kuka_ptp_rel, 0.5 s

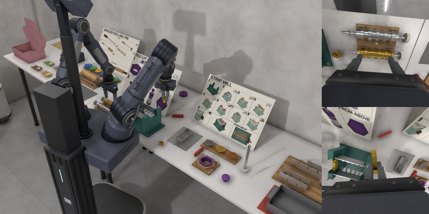R joints 17 23 24 112 -37 54 17, 415 -225 185, 1 0 -100, 20 -98 0, 11. L joints -15 41 -14 118 -25 25 16, 398 169 65, 0 0 -100, 21 98 0, 79. Torso joints 561. Base. Camera -879 -945 1148, 71 41 -57, 50 -87 0

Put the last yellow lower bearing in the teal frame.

R: PTP_REL {A1 -7.54, A2 -7.53, A3 -2.37, A4 16.68, A5 0.81, A6 -7.49, A7 30.18}
R: GRIP(0.0)
L: PTP_REL {A1 0.06, A2 0.08, A3 0.05, A4 -0.13, A5 0.03, A6 0.08, A7 -0.04}
